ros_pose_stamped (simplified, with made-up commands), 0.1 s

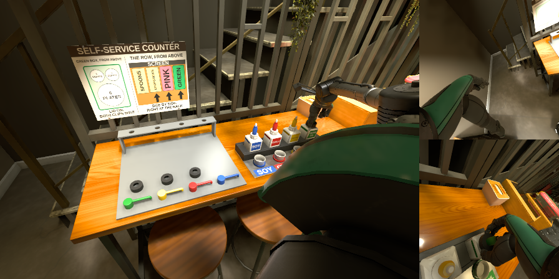R 236 -875 113, -1 0 -100, 19 -98 0, 34, tips 14 22 124, 24 70 126, 7 72 125, -10 40 63, -21 39 56. L 325 375 537, 0 0 -100, -100 0 0, 96, tips 15 12 123, 21 -106 124, 4 -106 125, -13 -107 122, -28 -104 102. Base. Head -45 36. Camera 66 -62 524, 57 -57 -59, -71 -71 1
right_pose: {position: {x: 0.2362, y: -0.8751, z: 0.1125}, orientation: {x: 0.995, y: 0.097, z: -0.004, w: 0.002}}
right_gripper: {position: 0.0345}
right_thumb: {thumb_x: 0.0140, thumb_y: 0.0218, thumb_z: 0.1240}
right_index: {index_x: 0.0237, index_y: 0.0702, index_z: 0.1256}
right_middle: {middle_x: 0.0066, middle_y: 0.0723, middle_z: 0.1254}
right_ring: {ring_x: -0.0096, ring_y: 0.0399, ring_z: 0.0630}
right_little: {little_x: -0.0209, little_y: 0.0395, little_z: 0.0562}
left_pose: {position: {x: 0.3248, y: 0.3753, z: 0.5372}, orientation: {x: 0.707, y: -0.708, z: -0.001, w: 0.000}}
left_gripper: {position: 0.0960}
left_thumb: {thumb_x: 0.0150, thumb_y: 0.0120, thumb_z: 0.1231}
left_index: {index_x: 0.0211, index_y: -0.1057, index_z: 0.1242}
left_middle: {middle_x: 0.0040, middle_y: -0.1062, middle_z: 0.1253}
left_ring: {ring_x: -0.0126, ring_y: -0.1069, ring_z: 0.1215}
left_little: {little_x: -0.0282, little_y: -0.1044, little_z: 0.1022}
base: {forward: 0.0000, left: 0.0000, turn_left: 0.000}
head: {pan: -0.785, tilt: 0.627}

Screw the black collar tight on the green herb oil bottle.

right_pose: {position: {x: 0.2371, y: -0.8757, z: 0.1129}, orientation: {x: 0.996, y: -0.086, z: -0.002, w: 0.005}}
right_gripper: {position: 0.0209}
right_thumb: {thumb_x: 0.0139, thumb_y: 0.0208, thumb_z: 0.1240}
right_index: {index_x: 0.0237, index_y: 0.0702, index_z: 0.1246}
right_middle: {middle_x: 0.0066, middle_y: 0.0723, middle_z: 0.1244}
right_ring: {ring_x: -0.0096, ring_y: 0.0399, ring_z: 0.0640}
right_little: {little_x: -0.0219, little_y: 0.0395, little_z: 0.0572}
left_pose: {position: {x: 0.3255, y: 0.3752, z: 0.5371}, orientation: {x: 0.707, y: -0.708, z: -0.001, w: 0.001}}
base: {forward: 0.0000, left: 0.0001, turn_left: 0.000}
